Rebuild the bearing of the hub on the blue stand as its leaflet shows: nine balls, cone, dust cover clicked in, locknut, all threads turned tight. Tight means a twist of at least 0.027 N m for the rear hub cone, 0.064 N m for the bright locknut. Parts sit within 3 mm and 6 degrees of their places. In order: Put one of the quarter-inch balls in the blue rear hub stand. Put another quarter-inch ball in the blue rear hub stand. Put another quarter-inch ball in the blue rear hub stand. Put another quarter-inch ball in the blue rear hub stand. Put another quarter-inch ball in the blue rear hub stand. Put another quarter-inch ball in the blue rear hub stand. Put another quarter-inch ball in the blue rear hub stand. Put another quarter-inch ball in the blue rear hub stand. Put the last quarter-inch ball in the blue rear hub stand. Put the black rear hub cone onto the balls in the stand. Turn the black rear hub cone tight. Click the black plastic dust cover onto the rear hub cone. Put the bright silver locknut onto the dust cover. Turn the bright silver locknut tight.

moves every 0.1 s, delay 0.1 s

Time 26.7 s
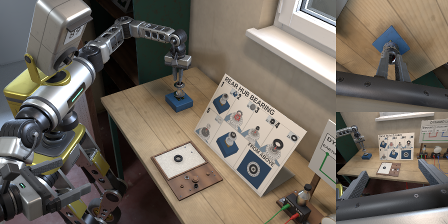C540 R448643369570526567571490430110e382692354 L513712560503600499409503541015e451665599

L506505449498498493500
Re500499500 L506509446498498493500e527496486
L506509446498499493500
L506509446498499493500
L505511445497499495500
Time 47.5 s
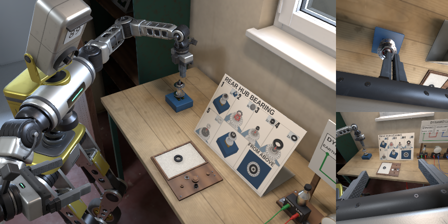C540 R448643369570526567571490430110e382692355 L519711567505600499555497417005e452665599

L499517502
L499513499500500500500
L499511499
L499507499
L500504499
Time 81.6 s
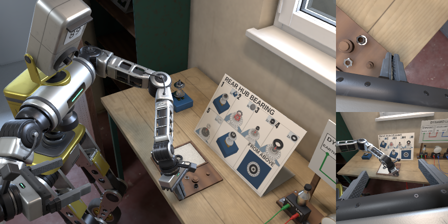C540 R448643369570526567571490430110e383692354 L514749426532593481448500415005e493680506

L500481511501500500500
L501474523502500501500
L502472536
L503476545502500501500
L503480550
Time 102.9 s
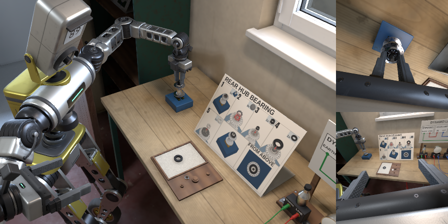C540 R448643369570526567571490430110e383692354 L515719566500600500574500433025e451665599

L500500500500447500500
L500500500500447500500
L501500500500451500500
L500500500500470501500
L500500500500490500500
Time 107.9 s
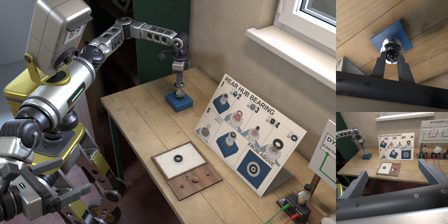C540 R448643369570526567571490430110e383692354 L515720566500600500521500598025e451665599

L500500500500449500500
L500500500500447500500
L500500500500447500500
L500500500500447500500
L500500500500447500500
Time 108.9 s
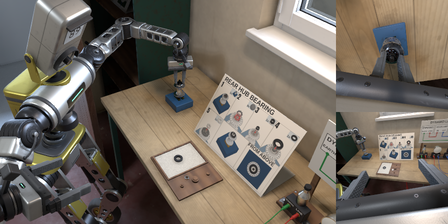C540 R448643369570526567571490430110e383692354 L515720566500600500402500481025e451665599

L500500500500447500500
L500500500500447500500
L500500500500447500500
L500500500500447500500
L500500500500447500500
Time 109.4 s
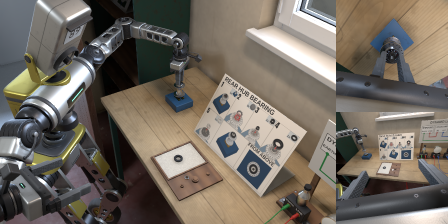C540 R448643369570526567571490430110e383692354 L515720566500600500464500407025e451665599

L500500500500447500500
L500500500500447500500
L500500500500448500500
L500500500500448500500
L500500500500447500500
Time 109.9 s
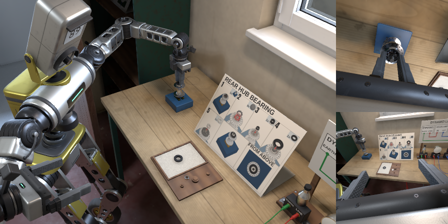C540 R448643369570526567571490430110e383692354 L515720566500600500559500419025e451665599

L500500500500447500500
L500500500500447500500
L500500500500447501500
L500500500500451501500
L500500500500470500500
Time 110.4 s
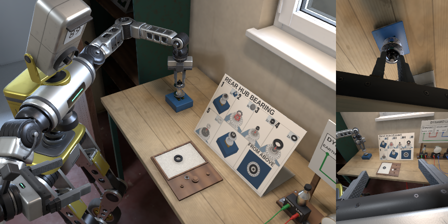C540 R448643369570526567571490430110e383692354 L515720566500600500600500507025e451665599

L500500500500489500500
hold
hold
L500500500500501500487
hold
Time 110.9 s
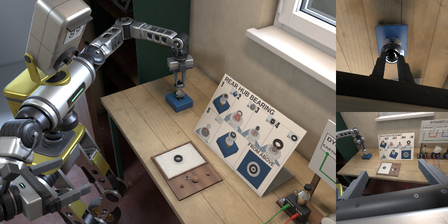C540 R448643369570526567571490430110e383692354 L515720566500600500597500525024e451666599

hold
hold
L500500500500504500500
L500500500500522500500
L500500500500542500500
L500500500500551500500
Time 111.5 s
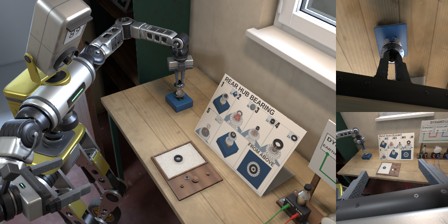C540 R448643369570526567571490430110e383692354 L515720566500600500600500510015e451666599

L500500500500553500500
L500500500500553500500
L500500500500553500500
L500500500500553500500
L500500500500553500500
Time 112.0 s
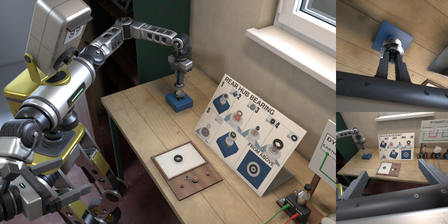C540 R448643369570526567571490430110e383692354 L515720566500600500563500422015e451666599

L500500500500553500500
L500500500499553500500
L500500500499552500500
L500500500500552500500
L500500500500553500500
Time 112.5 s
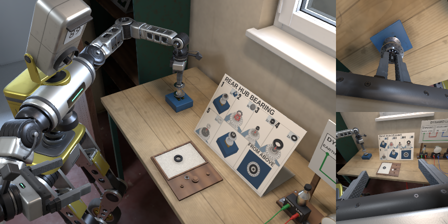C540 R448643369570526567571490430110e383692354 L515720566500600500468500405015e451666599

L500500500500553500500
L500500500500553500500
L500500500500553500500
L500500500500553500500
L500500500500553500500
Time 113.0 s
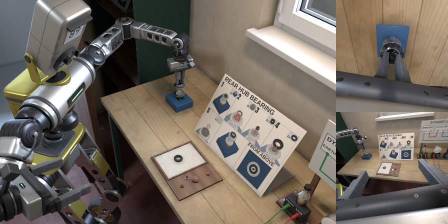C540 R448643369570526567571490430110e383692354 L515720566500600500403500477015e451666599

L500500500500553500500
L500500500500553500500
L500500500500552500500
L500500500500552500500
L500500500500553500500
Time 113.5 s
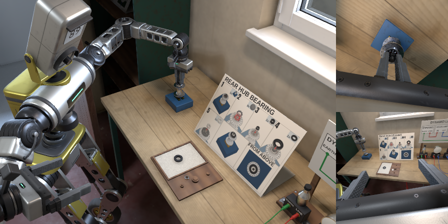C540 R448643369570526567571490430110e383692354 L515720566500600500428500570015e451666599

L500500500500553500500
L500500500500553500500
L500500500500549500500
L500500500500530500500
L500500500500511500500
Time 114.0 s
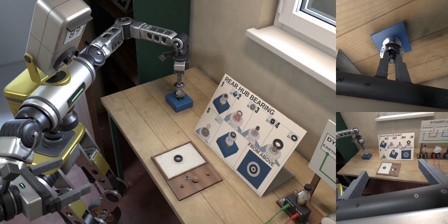C540 R448643369570526567571490430110e383692354 L515720566500600500519500598015e451666599

hold
hold
L500500500500499500510
hold
L500500500500496500500
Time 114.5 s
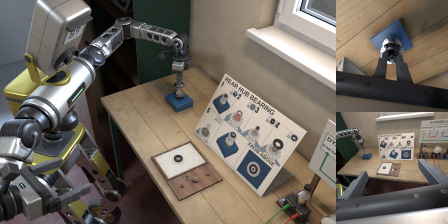C540 R448643369570526567571490430110e383692354 L515720566500600500528500596025e451666599

L500500500500478500500
L500500500500458500500
L500500500500449500500
L500500500500447500500
L500500500500447500500
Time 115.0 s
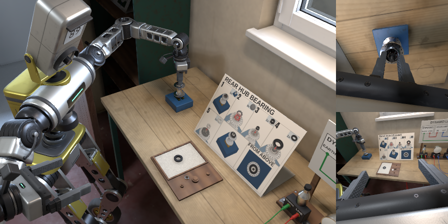C540 R448643369570526567571490430110e383692354 L515720566500600500475500597025e451666599

L500500500500447500500
L500500500500447500500
L500500500500447500500
L500500500500447500500
L500500500500448500500
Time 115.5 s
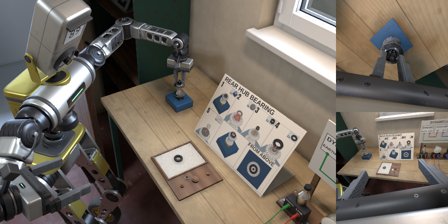C540 R448643369570526567571490430110e383692354 L515720566500600500405500530025e451666599

L500500500500448500500
L500500500500447500500
L500500500500447500500
L500500500500447499500
L500500500500447499500
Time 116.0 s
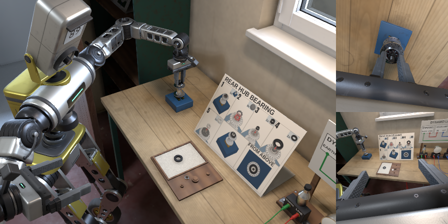C540 R448643369570526567571490430110e383692354 L515720566499600500423500436025e451666599

L500500500500447500500
L500500500500447500500
L500500500500448500500
L500500500500448500500
L500500500500447500500
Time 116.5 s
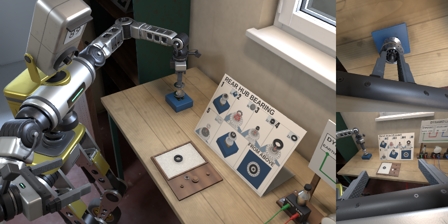C540 R448643369570526567571490430110e383692354 L515720566500600500513500401025e451666599

L500500500500447500500
L500500500500447500500
L500500500500447500500
L500500500500447500500
L500500500500447500500
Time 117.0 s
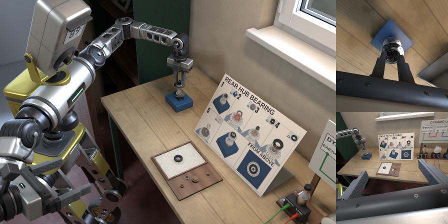C540 R448643369570526567571490430110e383692354 L515720566500600500591500458025e451666599

L500500500500451500500
L500500500500470500500
L500500500500490500500
hold
L500500500500500500500
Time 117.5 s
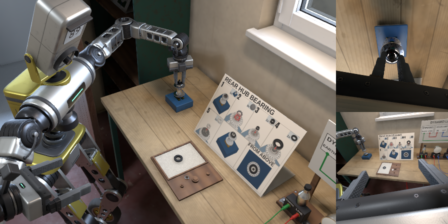C540 R448643369570526567571490430110e383692354 L515720566500600500597500524025e451666599

hold
L500500500500500500487
hold
hold
hold
L500500500500504500500
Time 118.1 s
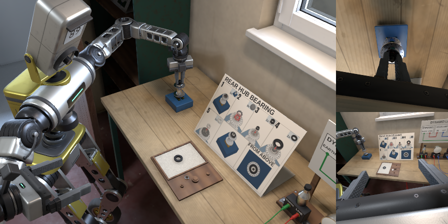C540 R448643369570526567571490430110e383692354 L515720566500600500597500524015e451666599

L500500500500522500500
L500500500500542500500
L500500500500551500500
L500500500500553500500
L500500500500553500500
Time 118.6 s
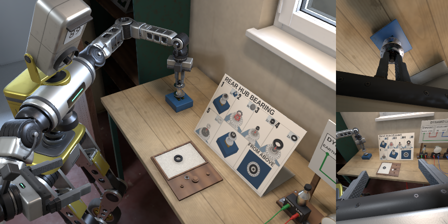C540 R448643369570526567571490430110e383692354 L515720566500600500593500462015e451666599

L500500500500553500500
L500500500500553500500
L500500500500553500500
L500500500500553500500
L500500500500553500500
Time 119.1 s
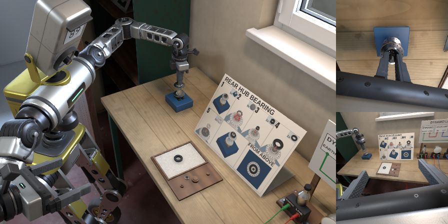C540 R448643369570526567571490430110e383692354 L515720566500600500517500401015e451666599

L500500500500553500500
L500500500500552500500
L500500500500552500500
L500500500500553500500
L500500500500553500500
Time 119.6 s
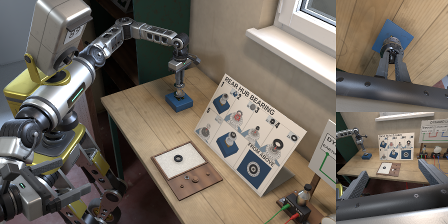C540 R448643369570526567571490430110e383692354 L515720566500600500426500433015e451666599

L500500500500553500500
L500500500500553500500
L500500500500553500500
L500500500500553500500
L500500500500553500500
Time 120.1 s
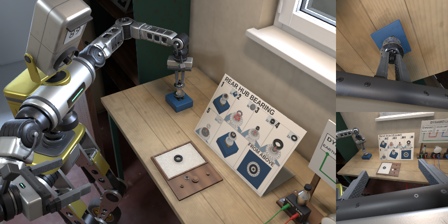C540 R448643369570526567571490430110e383692354 L515720566500600500404500527015e451666599

L500500500500553500500
L500500500500552500500
L500500500500552500500
L500500500500553500500
L500500500500553500500
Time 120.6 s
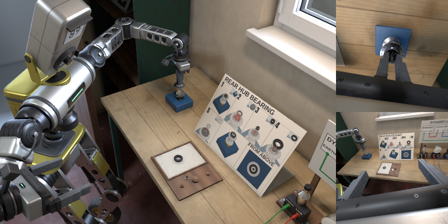C540 R448643369570526567571490430110e383692354 L515720566500600500471500596015e451666599

L500500500500549500500
L500500500500531500500
hold
hold
hold
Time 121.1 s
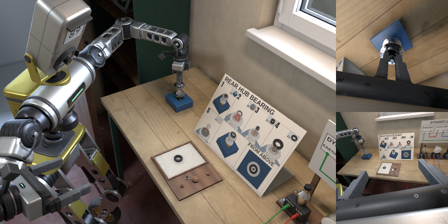C540 R448643369570526567571490430110e383692354 L515720566500600500528500596015e451666599

L500500500500500500510
hold
hold
hold
L500500500500488500500
L500500500500467500500
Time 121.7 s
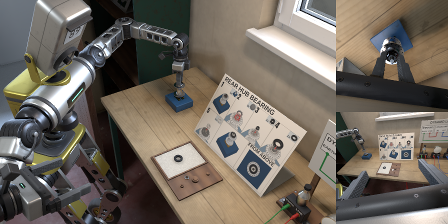C540 R448643369570526567571490430110e383692354 L515720566500600500528500596025e451666599

L500500500500452500500
L500500500500447500500
L500500500500447500500
L500500500500447500500
L500500500500447500500
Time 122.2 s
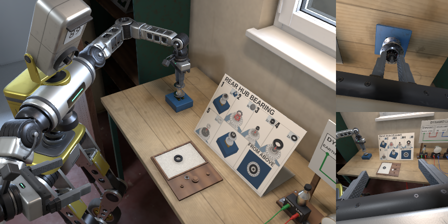C540 R448643369570526567571490430110e383692354 L515720566500600500447500585025e451666599

L500500500500447500500
L500500500500448500500
L500500500500448500500
L500500500500447500500
L500500500500447500500
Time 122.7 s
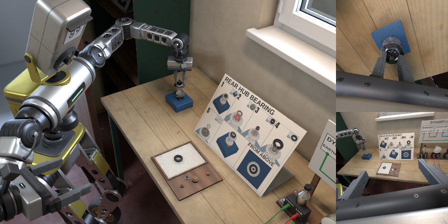C540 R448643369570526567571490430110e383692354 L515720566500600500400500501025e451666599

L500500500500447500500
L500500500500447500500
L500500500500447500500
L500500500500447500500
L500500500500447500500
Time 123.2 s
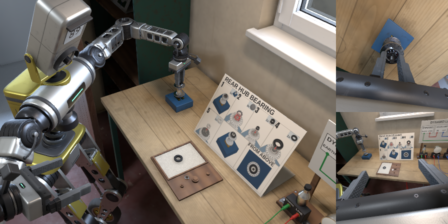C540 R448643369570526567571490430110e383692354 L515720566500600500446500416025e451666599

L500500500500448500500
L500500500500448500500
L500500500500447500500
L500500500500447500500
L500499500500447500500
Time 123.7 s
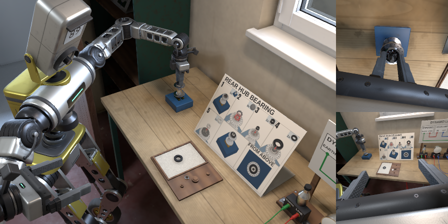C540 R448643369570526567571490430110e383692354 L515720566500600500542500409025e451666599

L500499500500447500500
L500500500500447500500
L500501500500447500500
L500500500500447500500
L500500500500460501500
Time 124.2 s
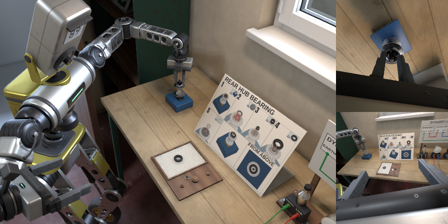C540 R448643369570526567571490430110e383692354 L515720566501600500599499487025e451665599

L500500500500481501500
hold
hold
L500500500500500500487
hold
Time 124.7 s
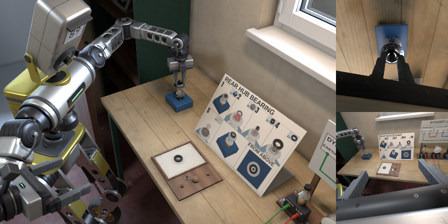C540 R448643369570526567571490430110e383692354 L515720566500600500597500524025e451666599

hold
hold
L500500500500504500500
L500500500500523500500
L500500500500542500500
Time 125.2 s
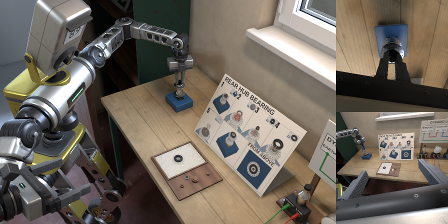C540 R448643369570526567571490430110e383692354 L515720566500600500598500518015e451666599

L500500500500551499500
L500500500500553499500
L500500500500553500500
L500500500500553500500
L500500500500553500500
